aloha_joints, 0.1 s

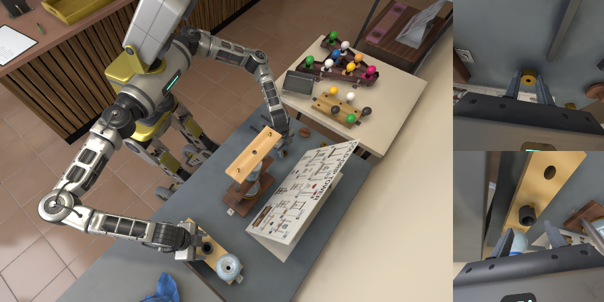R joints 80 87 -92 105 90 -53 -8, 436 -414 827, 38 18 -91, -42 91 0, 63. L joints 67 27 -82 79 58 -67 37, 561 108 741, 32 -10 -94, 30 95 0, 30. Torso joints 331. Base. Camera 586 -487 1729, -23 43 -87, 90 44 -2
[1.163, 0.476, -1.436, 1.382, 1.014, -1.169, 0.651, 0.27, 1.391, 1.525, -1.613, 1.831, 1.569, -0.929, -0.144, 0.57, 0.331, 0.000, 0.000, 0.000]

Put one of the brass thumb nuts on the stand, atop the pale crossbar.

[1.206, 0.491, -1.409, 1.426, 1.047, -1.230, 0.645, 0.00, 1.391, 1.525, -1.613, 1.831, 1.570, -0.929, -0.145, 0.57, 0.331, 0.000, 0.000, 0.000]
